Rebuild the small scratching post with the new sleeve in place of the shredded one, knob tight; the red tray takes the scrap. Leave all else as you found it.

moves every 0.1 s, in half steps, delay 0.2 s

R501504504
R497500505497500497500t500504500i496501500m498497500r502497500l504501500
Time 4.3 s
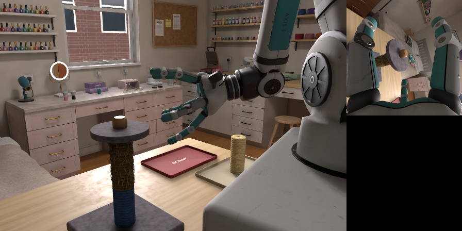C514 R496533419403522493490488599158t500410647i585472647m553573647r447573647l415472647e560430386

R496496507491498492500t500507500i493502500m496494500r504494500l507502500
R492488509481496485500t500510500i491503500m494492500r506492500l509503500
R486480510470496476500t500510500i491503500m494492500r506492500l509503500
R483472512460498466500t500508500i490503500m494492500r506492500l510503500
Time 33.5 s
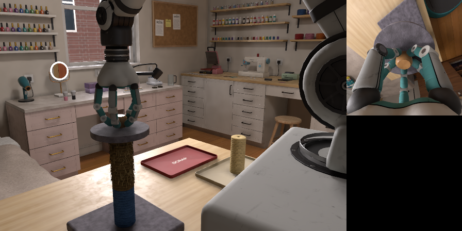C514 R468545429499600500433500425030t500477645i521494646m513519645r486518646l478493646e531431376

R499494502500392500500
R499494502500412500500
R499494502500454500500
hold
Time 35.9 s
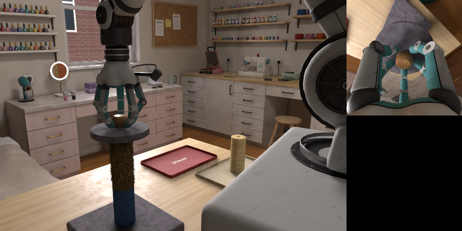C514 R468545429499600501405500469047t500469646i530490646m519526646r481525647l470490646e531431375

R499502504499606498500
R499504504498606501500
R499504504498606501500
R497504505500608500500
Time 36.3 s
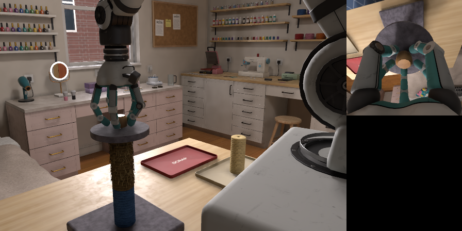C514 R467545429500600501411500545047t500469646i530490646m519526646r481525647l470490646e531431376

R497502503500608500500
R499502502500606500500
R499504504498606501500
R499504504498606501500
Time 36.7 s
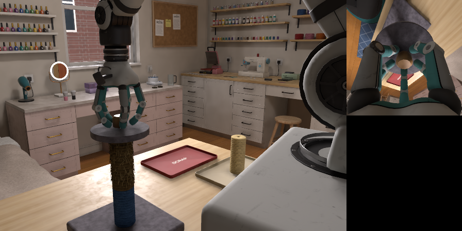C514 R467545429500600501460499592047t500469646i530490646m519526646r481525647l470490646e531431376

R497504505500606500500
R497502505500606500500
R499502504500608500500
R499502504498608501500
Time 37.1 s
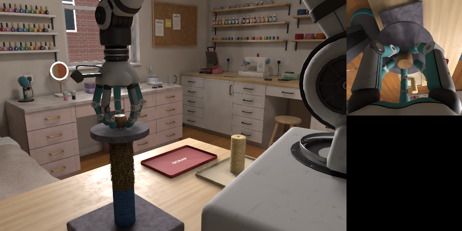C514 R467545429500600500537500593047t500469646i530490646m519526646r481525647l470490646e531431376

R499504504498606501500
R497504505500606500500r501499500l501500500
R497504503499606498500t500504500i496501500m498497500r503497500l504501500
R497504503500606500500r503496500
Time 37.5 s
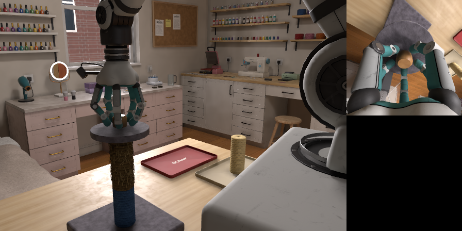C514 R468545429500600500596500530047t500469646i530490646m519526646r481525647l470490646e531431376

R499504504500576500500t500504500i496502500r503496500l505501500
R499502504500532500500t500505500i496502500m498497500r503496500l505502500
Ri496502500m498497501r503496500l505502500
Rt500499500i496501500r503496500l501500500
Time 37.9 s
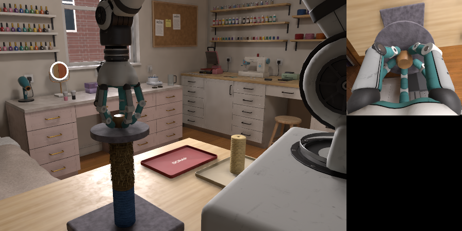C514 R468545429500600500595500468038t500473646i526491646m517523646r484521647l475491647e531431376

Rt500499500i500499500m497496501r500499500
R499504504500468500500m497495500
R499504504500426500500t500503499i496501498m498497498r503496498l504502498
R497504505499400498500t500516492i478508488m487482487r515481487l522508488
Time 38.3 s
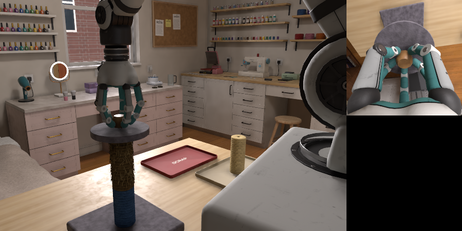C514 R468545429500600500595500470035t500473647i525492647m515520648r485520647l475492647e531431376

R497504505499394498500t500528483i464512474m479469472r523469473l536512474
R497502505500392500500t500533477i458514465m475464463r526464463l542513465
R497500505500392500500t500531479i459514466m476464465l541512466
R497500503500394500500r525465465l541511467
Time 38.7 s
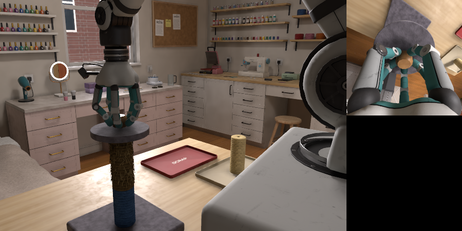C514 R468545429501600500595499531031t500476646i523492646m512519646r487518646l478494646e531431376

R497500503500394500500i460514467m477464466
R497500503500392500500
R499500502500392500500
R499500502500392500500
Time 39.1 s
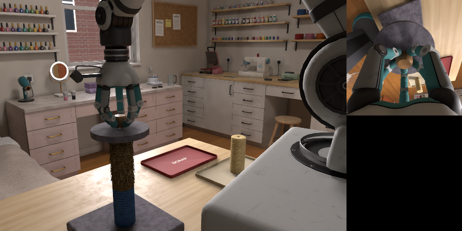C514 R468545430500600501545499589030t500476645i522492645m512519646r487518646l478494646e531431376

R499500502499392498500
R499500502499392498500
R499500502500394500500
R499500502500394500500m478464466l541510467
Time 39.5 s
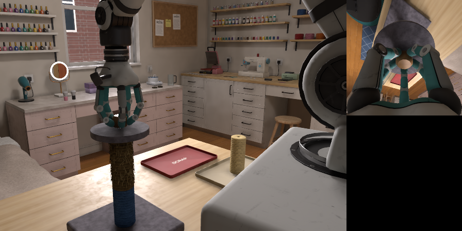C514 R467545430500600501458499591030t500476645i522493645m512519646r487518646l478494646e531431376

R499500502500392500500
R499500502499392498500
R499500502499392498500
R501500502500392500500
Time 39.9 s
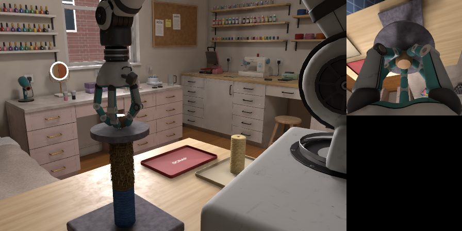C514 R467545430499600501406499534030t500476645i522493645m512519646r487518646l478494646e531431376

R501500502500394500500
R501500504499394498500
R499502504499392498500m478464466r525465464l541509466
R499502504500392500500
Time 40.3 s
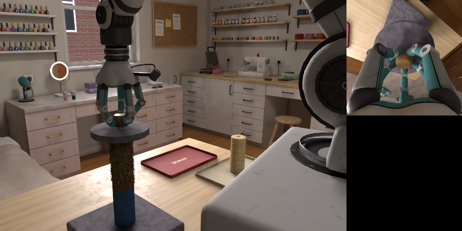C514 R467545429499600501410500457030t500476645i522492645m512519646r487518646l478494646e531431375

R499502504500394500500
R499500504500394500500
R499500504499392498500
R499500504499392498500i460516466m479464466
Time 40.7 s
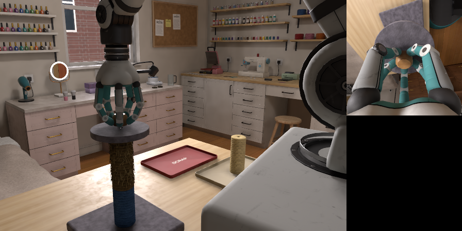C514 R467545429499600500468500405029t500476645i522492645m512519646r487518646l478494645e531431376

R499500504500412500500
R499502504500454500500
Rt500531479l541508467
hold
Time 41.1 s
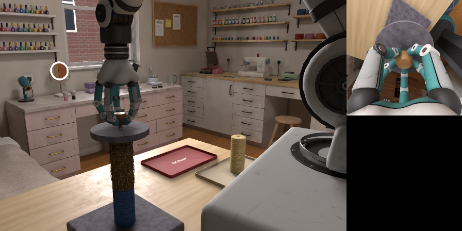C514 R467544429500600500535500406030t500476645i522492645m513519646r487518646l478494645e531431376

hold
R499492504
R500480506500502500500
R503472516500508500500
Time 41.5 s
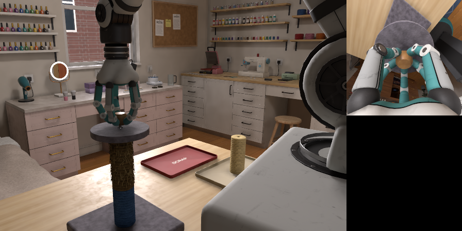C514 R467544429500600500537500407029t500476645i522492645m513519646r487518646l478493645e531431376

R507472529500514500500
R515480550500524500500
R522490564500534500500
R523502570498538499500
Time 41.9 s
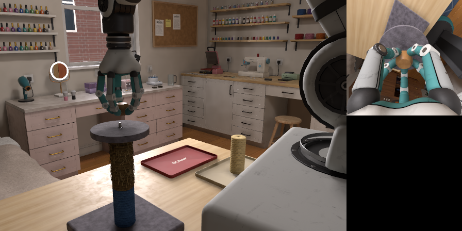C514 R469537433499600500529501404029t500476645i522492645m513519646r487518646l478493645e533430375

R521508569498540499500
R520516567500540500500m479463467r524465465l541508467
R522522564502538499500
R521532561502538499500
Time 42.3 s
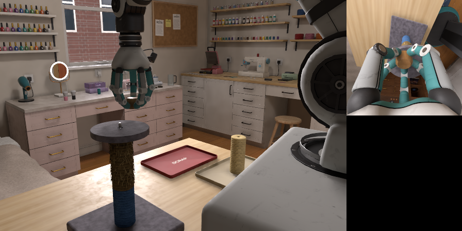C514 R474537445500600499505499400029t500476645i522492645m513519646r487518646l478493645e533432381

R518540557500540500500
R516552554500540500500
R516562552500538500500
R514576546500538500500
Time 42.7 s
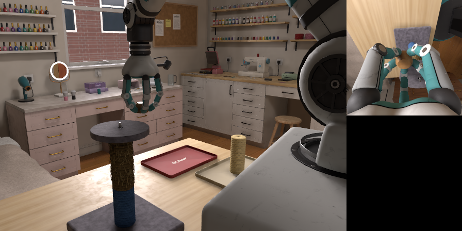C514 R479544459499600500472499404029t500476645i522492645m513519646r487517646l478493645e532437389

R512586540500538500500
R511598536502538499500i460517465m480463467l541507467
R509604535502540499500
R508608533500540500500
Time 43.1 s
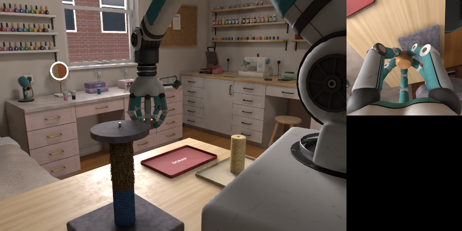C514 R483561467499600499446499416029t500476645i522492645m513519646r487517646l478493645e529445399

R511608534500538500500
R511608534502538499500
R508610533502540499500
R508610533500540500500
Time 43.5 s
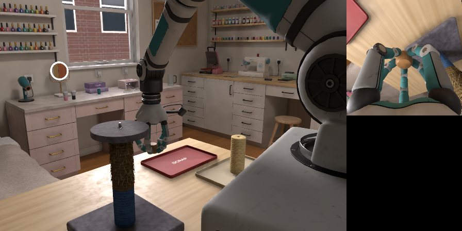C514 R485580473500600499427499432029t500476645i522493645m513519646r487517646l478493645e525458409

R510610533500538500500
R510606533502536499500
R507598529502530499500
R504580520501520502500
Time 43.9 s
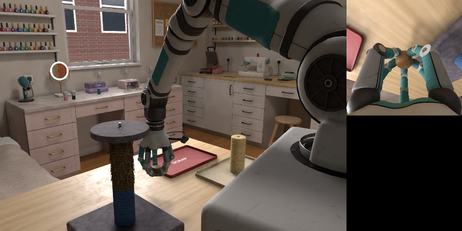C514 R487606479500600500409500459029t500476645i522493645m513519646r487517646l478493645e523474419

R501562510
R500540506
R498526507502500499500
R498516507
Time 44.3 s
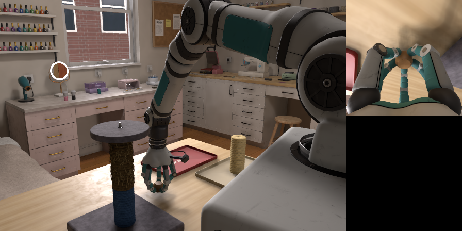C514 R488621482499600500404499471029t500476645i522493645m513519646r487517646l478493645e522488423

R499510504
hold
hold
hold
